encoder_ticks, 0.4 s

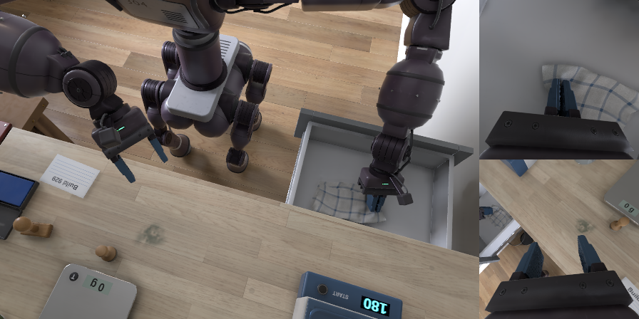R joints 133 40 -92 108 -111 44 61, 630 157 1065, 42 56 -72, 79 -61 -1, 60. L joints -36 88 19 101 64 -18 -144, 472 673 782, 55 13 -82, 26 -97 1, 4. Torso joints 138. Camera 813 417 1625, -40 -14 -91, -29 96 -2
3561,2505,999,3272,788,2547,2737,60,1641,3055,2264,3192,2778,1844,413,4,138

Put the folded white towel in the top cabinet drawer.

3563,2504,1000,3270,789,2548,2737,60,1633,3068,2254,3173,2803,1864,400,40,137
